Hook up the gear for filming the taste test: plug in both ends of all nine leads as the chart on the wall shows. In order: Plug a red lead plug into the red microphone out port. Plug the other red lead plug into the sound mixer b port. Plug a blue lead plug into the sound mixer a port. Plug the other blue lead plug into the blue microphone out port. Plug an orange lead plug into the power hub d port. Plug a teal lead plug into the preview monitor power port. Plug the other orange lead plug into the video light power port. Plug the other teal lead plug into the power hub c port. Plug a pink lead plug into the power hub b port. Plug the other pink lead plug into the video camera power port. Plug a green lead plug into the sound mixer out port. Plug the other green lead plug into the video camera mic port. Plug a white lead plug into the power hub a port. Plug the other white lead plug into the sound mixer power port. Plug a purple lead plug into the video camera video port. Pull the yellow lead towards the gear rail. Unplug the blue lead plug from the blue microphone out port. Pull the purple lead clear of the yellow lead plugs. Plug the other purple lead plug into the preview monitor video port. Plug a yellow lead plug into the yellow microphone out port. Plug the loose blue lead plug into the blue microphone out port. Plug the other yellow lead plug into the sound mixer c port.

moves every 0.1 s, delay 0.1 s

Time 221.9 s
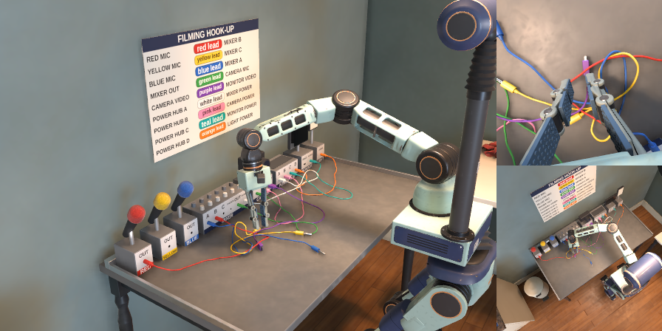C523 R504707613508599485413499451016e579624654

R492520505506510503500e498501498
R494523505505509503500
R495524503503506502500
R498523502502503501500
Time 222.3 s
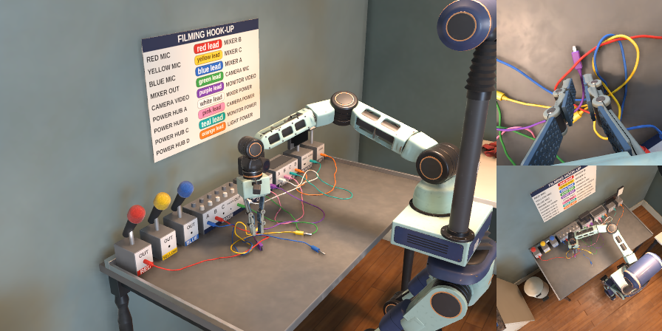C523 R501716615502600492407499464016e577626653

R499518500
R500511500
R500505501
hold
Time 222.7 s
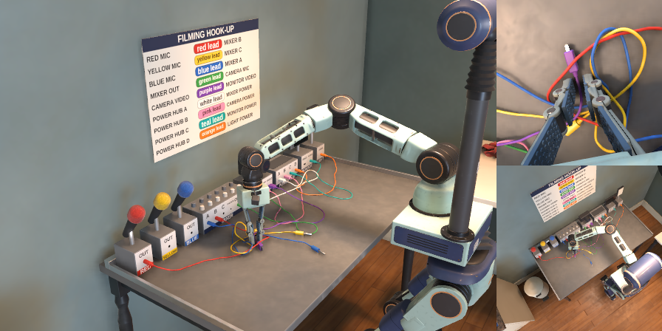C523 R501723615502600493406499465016e576628653

R500500500
hold
R500499500500500500484
hold
R500500500
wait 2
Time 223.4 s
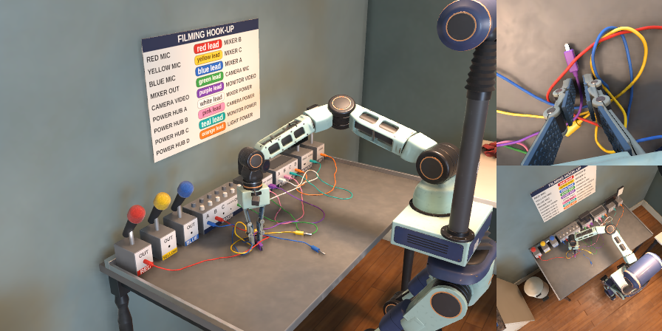C523 R501723615502600493406499465016e576628653

hold
hold
hold
hold
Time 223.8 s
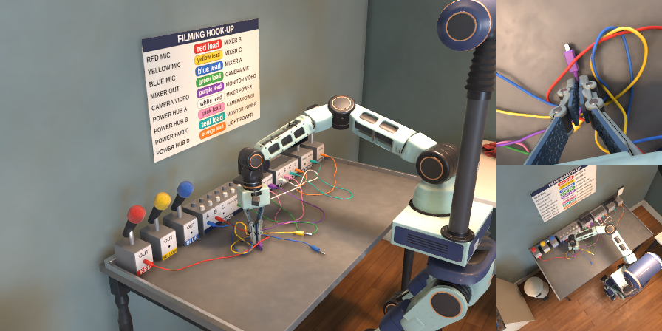C523 R501723615502600493406499465003e576628653

hold
hold
hold
R499499503
R498497506
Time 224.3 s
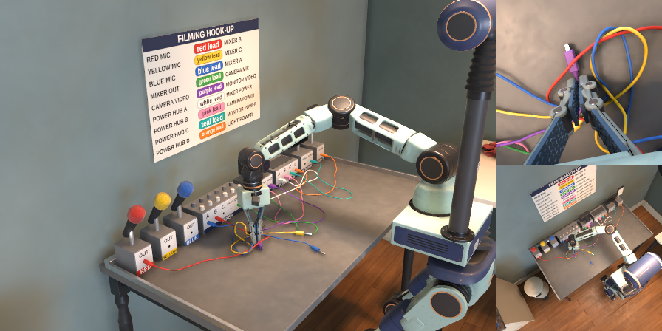C523 R501723615502600493406499465002e576628653

R496494510
R495492513
R494490514
R495488513
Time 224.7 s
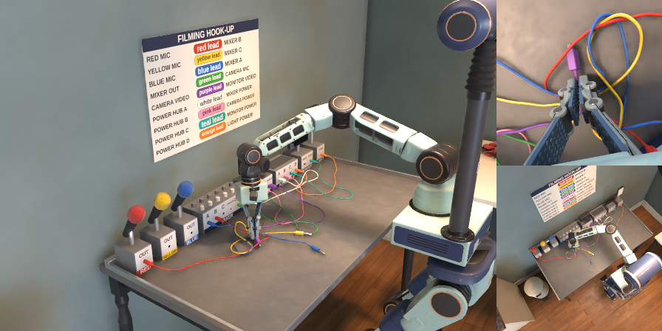C523 R499720621502600493406499465002e577627654

R496484510
R498482506e504496502
R499481502
R501481499
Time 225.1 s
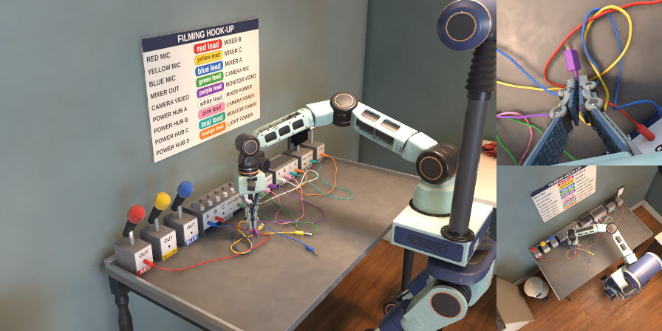C523 R498712624501600493406499465002e578625654

R501481497
R502483496
R501488496
R501492498
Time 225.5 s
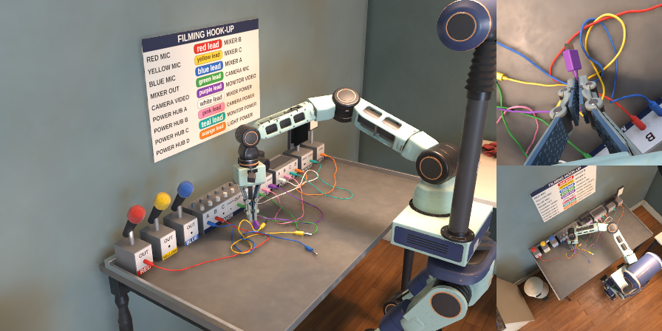C523 R498705622501600493406499465002e579621653

hold
R500499499
R500500499
hold
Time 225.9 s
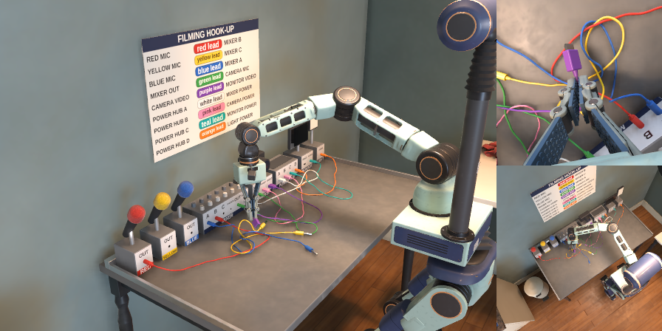C523 R498704622502600493406499465002e579621653

hold
hold
R502499498499500502500
R505498494499498505500
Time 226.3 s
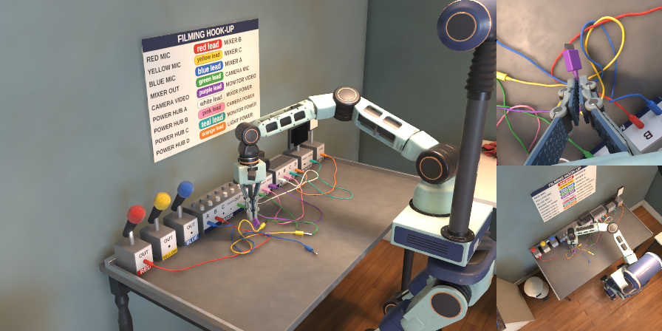C523 R499704621501600492406498465002e580620654

R511496488500497510500
R515496483499496513500
R519497480498496515500e533484519
R519499480497497515500
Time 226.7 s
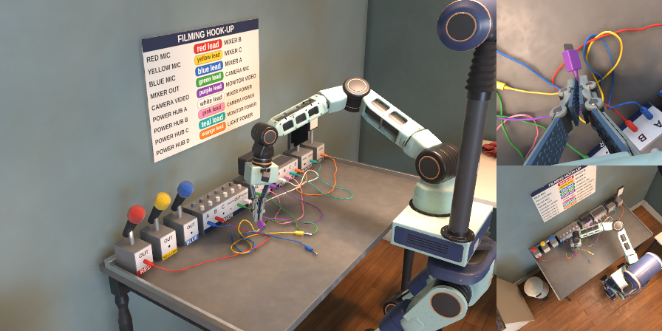C523 R505703615483598492410481460002e591613660

R519501479496497515500
R518502480496498516500
R518505480496499516500
R518507480496500516500e520484500
